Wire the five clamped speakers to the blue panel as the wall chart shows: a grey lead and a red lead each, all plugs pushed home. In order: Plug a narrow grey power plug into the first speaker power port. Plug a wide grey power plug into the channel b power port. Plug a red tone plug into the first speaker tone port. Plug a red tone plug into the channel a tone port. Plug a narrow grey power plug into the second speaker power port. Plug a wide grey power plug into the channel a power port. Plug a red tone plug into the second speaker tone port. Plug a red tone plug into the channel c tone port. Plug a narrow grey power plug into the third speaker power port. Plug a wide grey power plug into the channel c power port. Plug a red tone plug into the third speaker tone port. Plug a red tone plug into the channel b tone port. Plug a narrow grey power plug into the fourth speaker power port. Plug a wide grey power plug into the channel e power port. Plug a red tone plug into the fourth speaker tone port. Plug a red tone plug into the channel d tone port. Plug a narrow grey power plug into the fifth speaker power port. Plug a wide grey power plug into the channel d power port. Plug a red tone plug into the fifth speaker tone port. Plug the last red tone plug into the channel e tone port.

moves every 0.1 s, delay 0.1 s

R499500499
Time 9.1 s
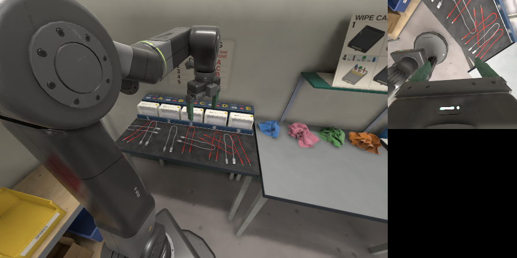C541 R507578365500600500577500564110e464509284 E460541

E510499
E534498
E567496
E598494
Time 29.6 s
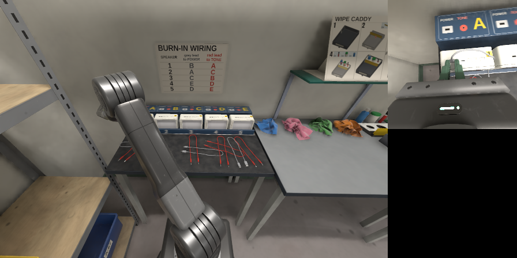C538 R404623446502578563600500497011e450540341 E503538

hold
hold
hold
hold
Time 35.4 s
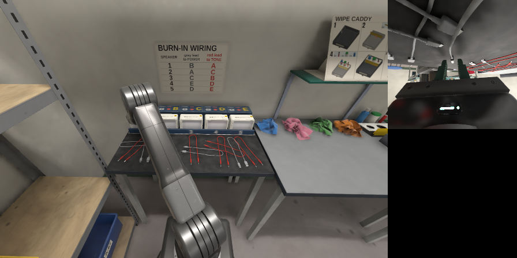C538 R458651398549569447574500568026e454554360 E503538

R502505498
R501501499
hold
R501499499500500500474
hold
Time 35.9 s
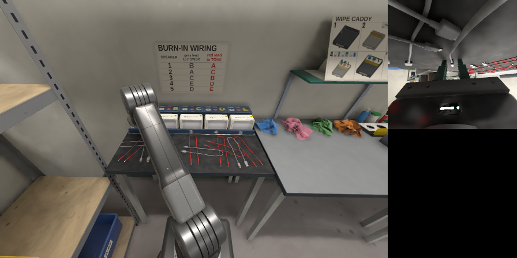C538 R458653397549569447573500568026e454554360 E503538

hold
hold
hold
hold
R500484502502499502500
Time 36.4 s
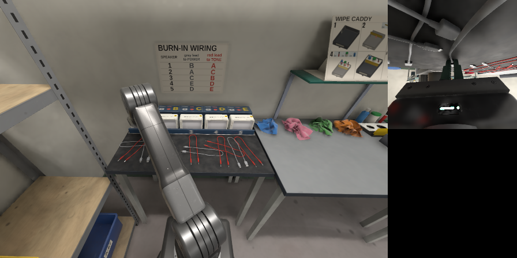C538 R458653397549569447573500568006e454555360 E503538

R499468505504497504500
R499458510507495507500
R498455516509494509500
R497457521511493512500
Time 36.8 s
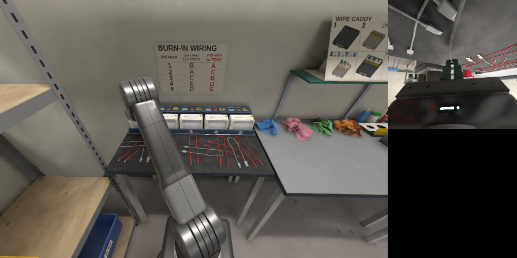C538 R458641400547575454570500571006e458547355 E503538

R497462523511491513500
R497467524511491513500
R496471524510492513500
R496474524510492514500
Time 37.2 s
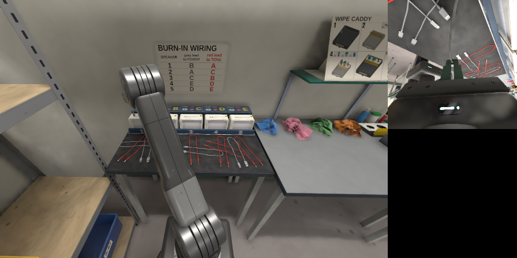C538 R456625410536589472561500579006e465536347 E503538

R496477525510491515500
R496480526509491515500
R496481526509492515500
R496483526508492515500
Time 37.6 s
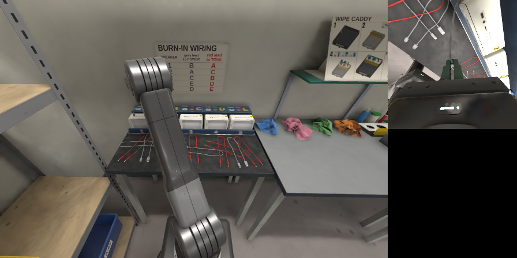C538 R454615422518598489550500587006e471531344 E503538

R496484527508491515500
R495487528507491516500
R495489528506492516500
R495490528506492516500
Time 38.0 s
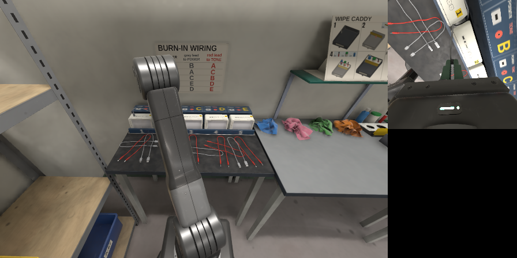C538 R452608434496600501538500593006e476531345 E503538

R495491528506491517500
R494494529505491517500
R494496529504492517500
R494499529504492517500
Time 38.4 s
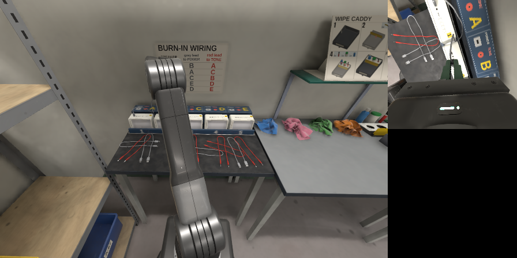C538 R449605447471595507525500597006e480534352 E503538

R494501529504492517500
R494506530503492517500
R494511530502492517500
R494519527501492516500
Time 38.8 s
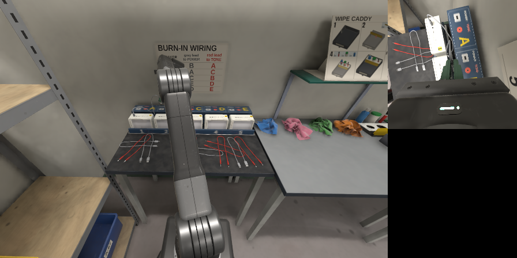C538 R446606461447585507513500599006e484544364 E503538

R495526522501494514500
R497527513501496509500
R499522505
R500512501500500501500
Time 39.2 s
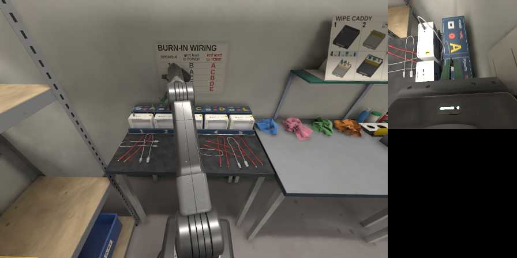C538 R444616470431573502503500600006e487559376 E503538

R500504499
hold
hold
hold
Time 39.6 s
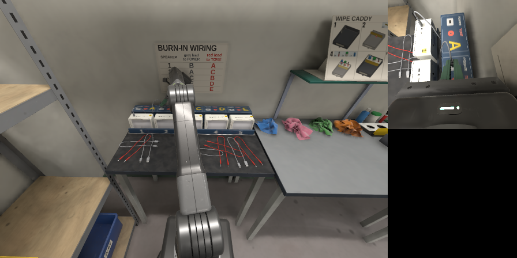C538 R443620471431572502503500600006e487561377 E503538

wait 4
R501501499
R500504500501500501500
R500505500
R501505499
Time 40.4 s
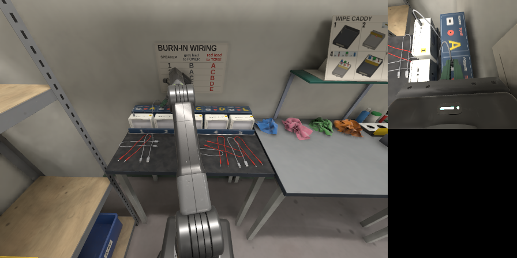C538 R443621471430572502503500600006e487561377 E503538

R501506499500500500500
R500507499
R501509499
R501510499
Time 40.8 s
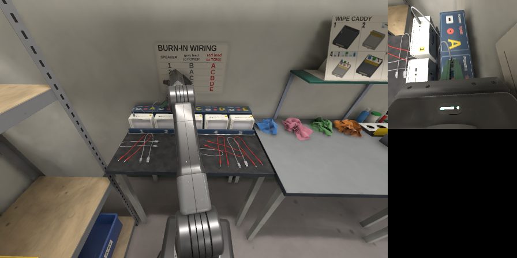C538 R443623471430571502503499600006e487562378 E503538

R501510499
hold
hold
R501503499
R501501499499500499514
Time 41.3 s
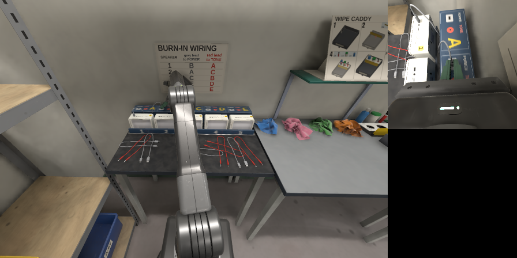C538 R443624472429571502503499600006e487562378 E503538

R501500499500500499513
R501500499500500499500
hold
hold
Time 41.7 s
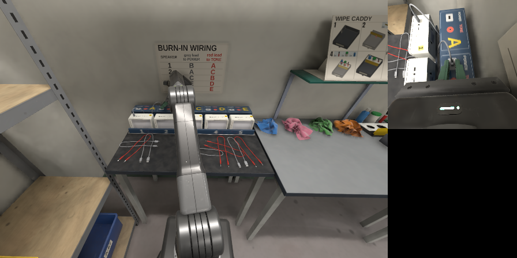C538 R443625471430571502503500600020e487562378 E503538

hold
R502497498
R510488498500500499500
R521477498500500498500
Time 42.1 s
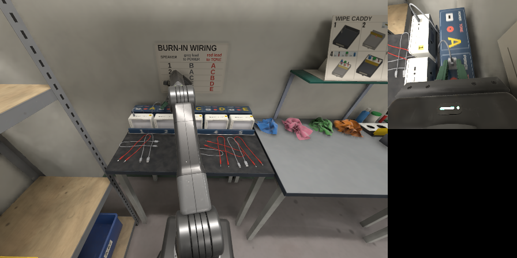C538 R444624471430572502502500600019e487562378 E503538

R530467499500500494500
R535461499500500490500
R534459498500500485500
R531462497499500481500
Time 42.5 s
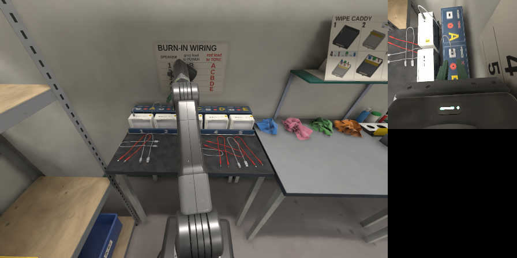C538 R457609471439579502503500600019e491558376 E503538

R527469494499502480500
R527477490499504480500
R530483482499507481500
R534488475498509482500
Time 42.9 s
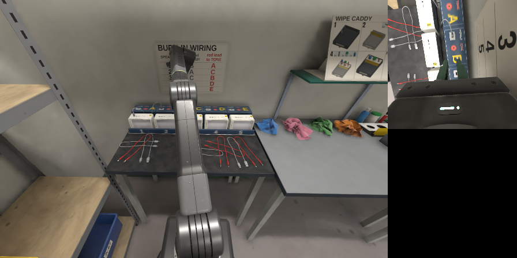C538 R470597468465594502507500600019e489557375 E503538

R539492469497511483500
R542496468497513484500
R544498465497514484500
R546499463496515485500
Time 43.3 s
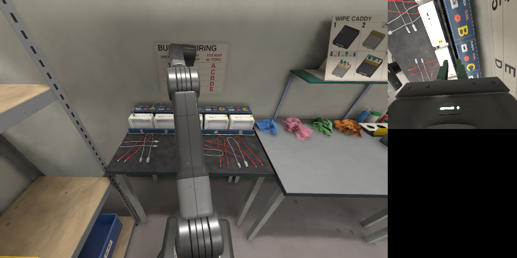C538 R487594455489599503525500597019e490542362 E503538

R547500462495515486500
R548502462494515486500
R549504460493515487500
R550505459493515487500
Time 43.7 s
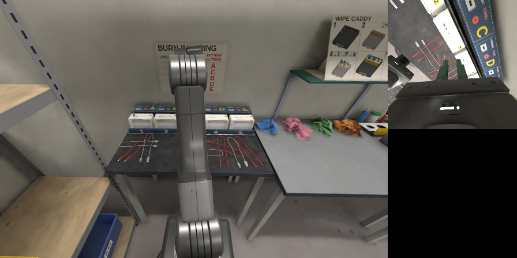C538 R507594439509599495546500589019e494531351 E503538

R550506459492515488500
R549507460492515489500
R549509460491515490500
R549511460491514490500
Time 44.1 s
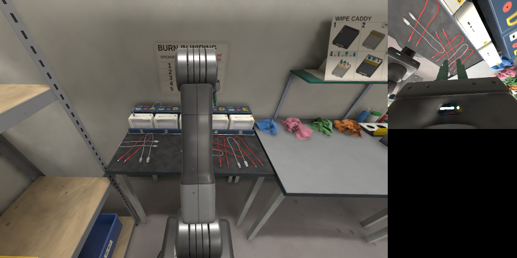C538 R529597422523595481565500576019e500526344 E503538

R548514461490514491500
R547516462490514491500
R546520463490514491500
R544524464489514492500
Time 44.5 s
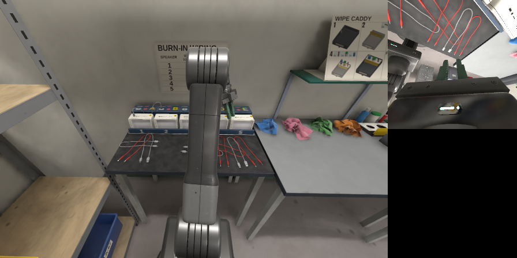C538 R550603405529588462580500560019e507525343 E503538

R542530466488514493500
R538535469488514493500
R532541473488513494500
R527545478489512495500
